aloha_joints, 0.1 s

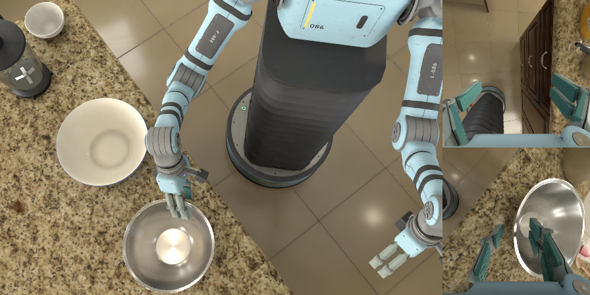R joints 34 26 93 -142 100 -77, 516 -302 108, 43 20 -88, 90 -16 41, 50. L joints 59 0 73 0 -115 -136, 568 212 180, 28 0 -96, 67 -71 20, 120. Torso joints 437. Camera 657 -187 1166, -27 -4 -96, -14 99 0
[1.027, 0.000, 1.267, 0.000, -2.010, -2.367, 1.00, 0.588, 0.459, 1.625, -2.470, 1.741, -1.350, 0.42, 0.437]

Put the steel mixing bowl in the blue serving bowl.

[1.028, 0.000, 1.265, 0.000, -2.009, -2.367, 1.00, 0.589, 0.458, 1.622, -2.472, 1.741, -1.352, 0.08, 0.437]
